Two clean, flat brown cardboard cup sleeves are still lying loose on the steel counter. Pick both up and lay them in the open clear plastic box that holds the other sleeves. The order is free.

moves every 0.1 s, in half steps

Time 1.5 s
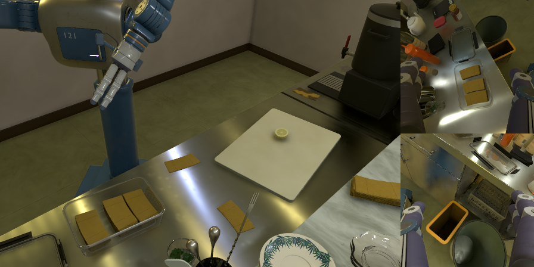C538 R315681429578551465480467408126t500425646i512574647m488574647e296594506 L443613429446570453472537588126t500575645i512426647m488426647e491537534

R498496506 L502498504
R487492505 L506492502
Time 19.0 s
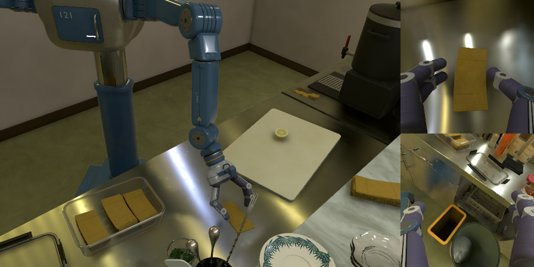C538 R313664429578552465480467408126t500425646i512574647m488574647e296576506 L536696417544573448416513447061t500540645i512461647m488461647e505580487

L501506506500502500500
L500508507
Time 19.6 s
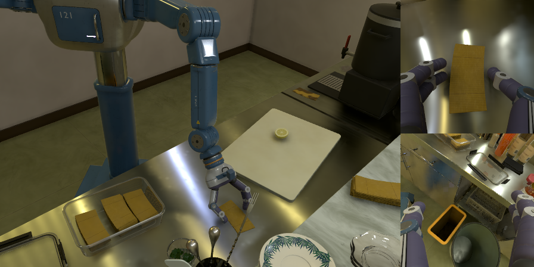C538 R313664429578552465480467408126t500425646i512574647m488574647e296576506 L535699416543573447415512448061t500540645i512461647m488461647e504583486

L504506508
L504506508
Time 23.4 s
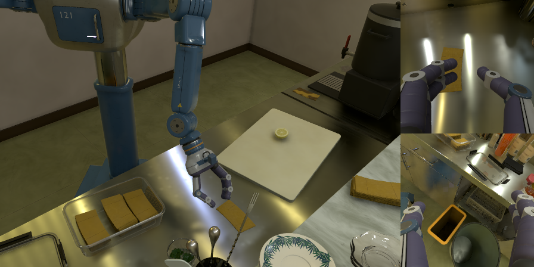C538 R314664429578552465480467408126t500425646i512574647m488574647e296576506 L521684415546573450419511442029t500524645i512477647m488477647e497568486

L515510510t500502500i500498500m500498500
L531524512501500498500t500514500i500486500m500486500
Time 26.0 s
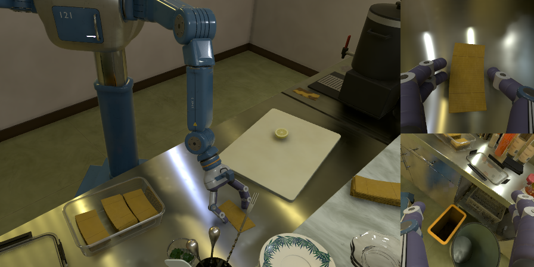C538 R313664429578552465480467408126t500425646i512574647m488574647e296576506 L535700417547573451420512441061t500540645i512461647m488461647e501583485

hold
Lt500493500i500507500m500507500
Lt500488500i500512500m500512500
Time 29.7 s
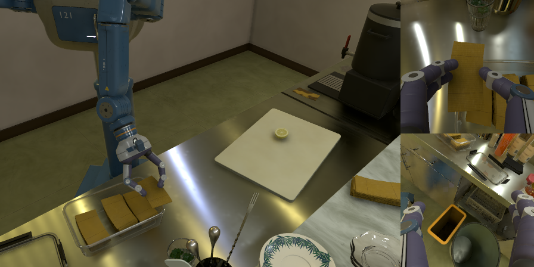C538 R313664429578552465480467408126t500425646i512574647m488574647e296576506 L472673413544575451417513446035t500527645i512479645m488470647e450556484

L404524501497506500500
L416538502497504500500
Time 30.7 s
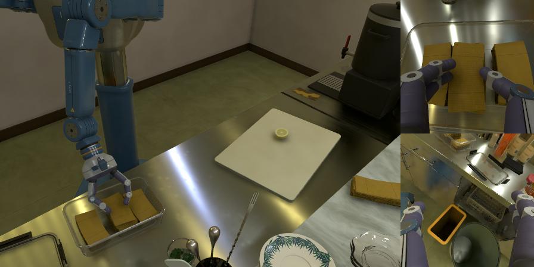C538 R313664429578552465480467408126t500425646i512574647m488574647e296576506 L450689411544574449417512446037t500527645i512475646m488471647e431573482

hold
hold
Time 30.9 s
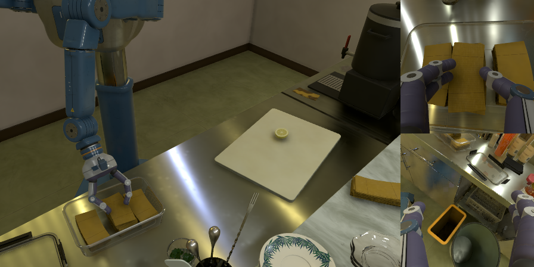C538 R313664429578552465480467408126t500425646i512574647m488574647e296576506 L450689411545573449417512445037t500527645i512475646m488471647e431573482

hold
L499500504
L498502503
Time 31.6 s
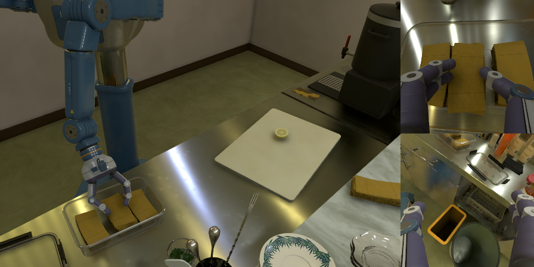C538 R313663429578552464480467408126t500425646i512574647m488574647e296576506 L450690411545573448417512445037t500527645i512475646m488470647e431574482

L501498506
hold
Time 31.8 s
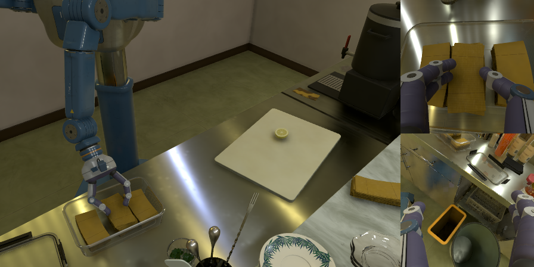C538 R313664429578552465480467408126t500425646i512574647m488574647e296576506 L450690411545573449417512445037t500527645i512476646m488470647e431574482

hold
hold
L501492508
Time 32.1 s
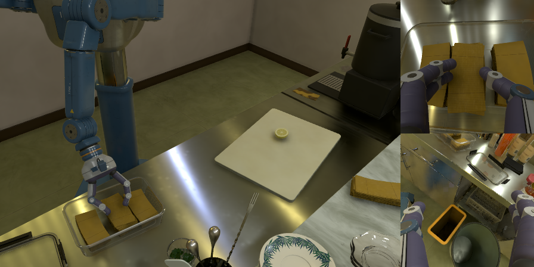C538 R313664429578552465480467408126t500425646i512574647m488574647e296576506 L450690411545573449417512445037t500527645i512476646m488470647e431574482

L501480508t500502500i500495501m500501500
L503458507t500511500i500486501m500491500
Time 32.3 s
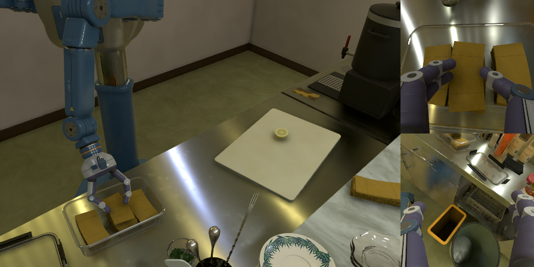C538 R314664428578552465480467408126t500425646i512574647m488574647e296576506 L450687411545573449417512445039t500528645i512474646m488471647e430572483

L504436508t500518500i500480501m500485500
L513420509t500516500i500483500m500485500
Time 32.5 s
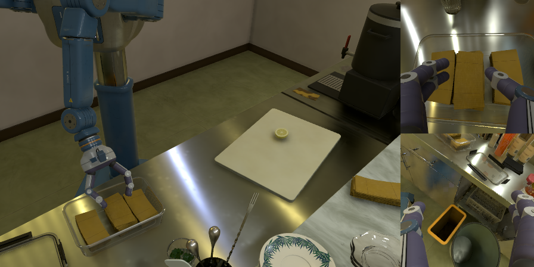C538 R313664429578552465480467408126t500425646i512574647m488574647e296576506 L450680411544573448417512446061t500540645i512462647m488461647e430567485

L524414512
L540416516
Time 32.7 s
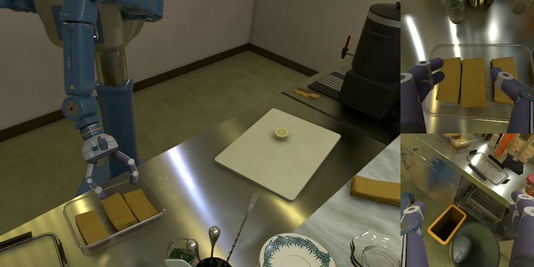C538 R313664429578552465480467408126t500425646i512574647m488574647e296576506 L453670412544573448417512446072t500545645i512456647m488456647e430559488

L557432520
L567450523
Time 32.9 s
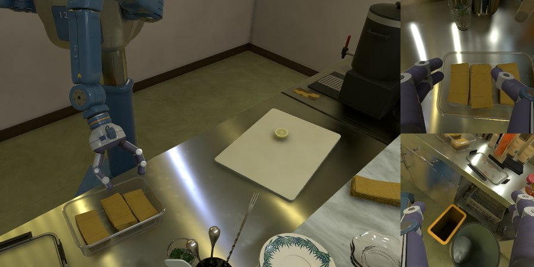C538 R313664429578552465480467408126t500425646i512574647m488574647e296576506 L460664414544573448417512446073t500546645i512455646m488455647e434552491

L565472522
L540488516
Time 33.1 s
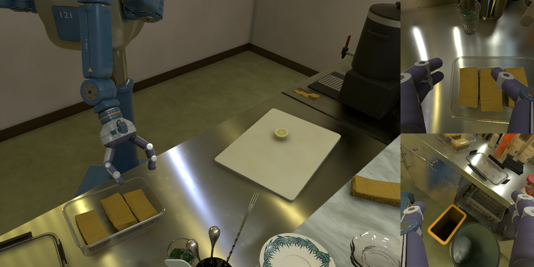C538 R314663429578552465480467408126t500425646i512574647m488574647e296576506 L466661415544574448417512446073t500546645i512455646m488455647e440547491

L516496509
hold
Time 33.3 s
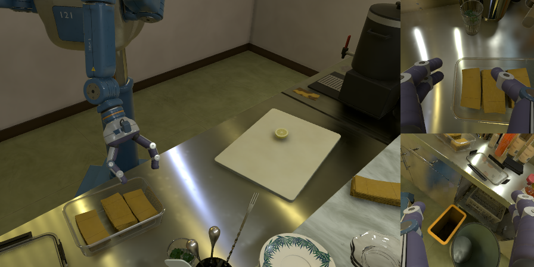C538 R314663429578552465480467408126t500425646i512574647m488574647e296576506 L467661415544573448417512446073t500546645i512455646m488455647e442546491

hold
L500500507
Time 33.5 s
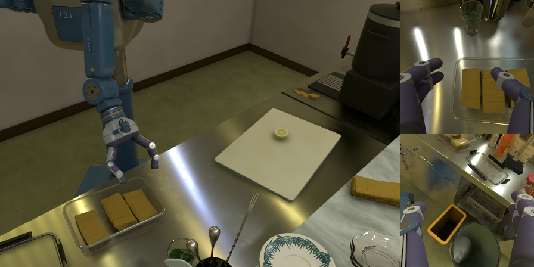C538 R313664429578552465480467408126t500425646i512574647m488574647e296576506 L466661415544573449417512446073t500546645i512455646m488455647e442547491

hold
hold
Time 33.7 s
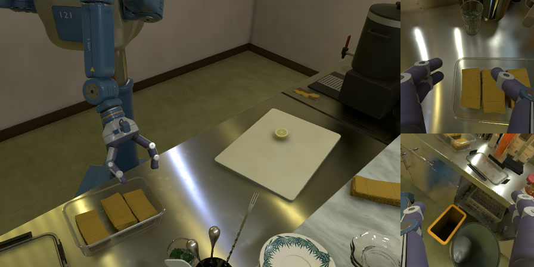C538 R314664429578552465480467408126t500425646i512574647m488574647e296576506 L467661415544573449417512445073t500546645i512455646m488455647e442547491

hold
hold
hold
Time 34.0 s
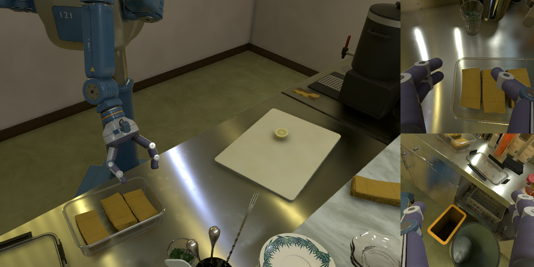C538 R313664429578552465480467408126t500425646i512574647m488574647e296576506 L467661415544573449417512445073t500546645i512455646m488455647e442547491

hold
hold
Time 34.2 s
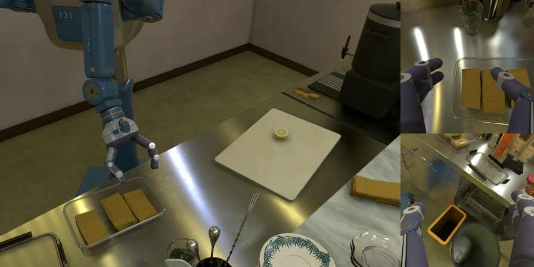C538 R313664429578552465480467408126t500425646i512574647m488574647e296576506 L467661415545573449417512445073t500546645i512455646m488455647e442547491

hold
hold
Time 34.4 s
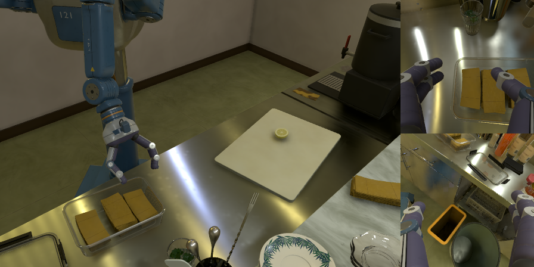C538 R314664429578552465480467408126t500425646i512574647m488574647e296576506 L467661415544573449417512445073t500546645i512455646m488455647e442547491

hold
hold
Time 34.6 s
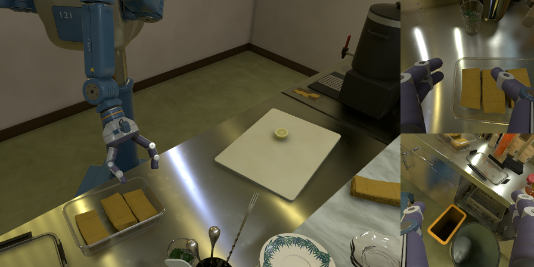C538 R313664429578552465480467408126t500425646i512574647m488574647e296576506 L467661415544573449417512445073t500546645i512455646m488455647e442547491

done
